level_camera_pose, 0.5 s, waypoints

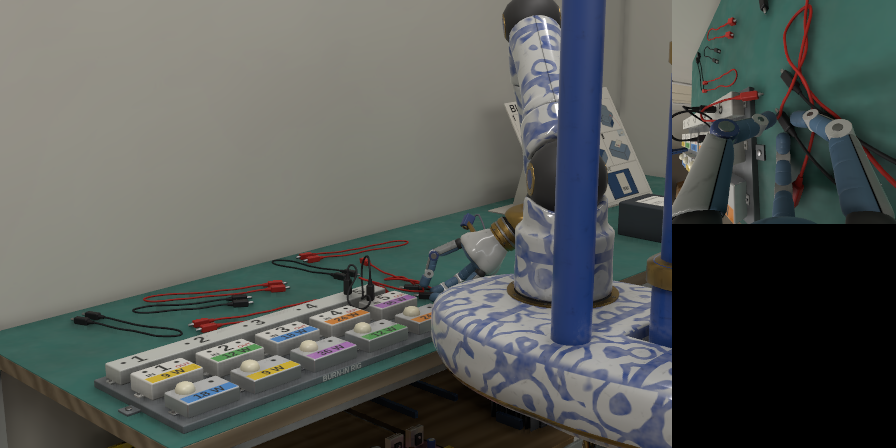R 166 581 1831, -77 63 8, 63 77 -6, 21, tips 0 -19 147, 16 8 147, -17 8 146. Base. Camera 599, 0 24 97, 100 2 0
R542645708423563508563577494021t500500500i500500500m500500500 B500500500

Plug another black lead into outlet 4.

R541646708423563509563577493018t500504500i497500500m502501501
